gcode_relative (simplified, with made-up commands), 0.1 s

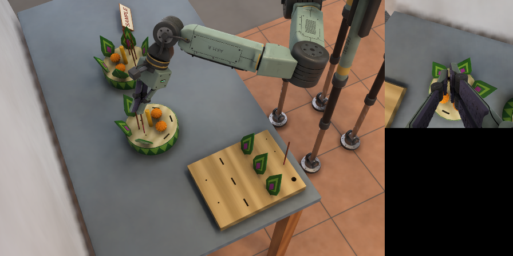R 838 118 935, 55 16 -82, 30 -95 2, 3. Base. Camera 933 843 1913, -17 -51 -84, -90 42 -7

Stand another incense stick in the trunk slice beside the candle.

G91 G1 X0.0 Y0.0 Z0.0 A0.0 B0.0 C0.0 S0.0
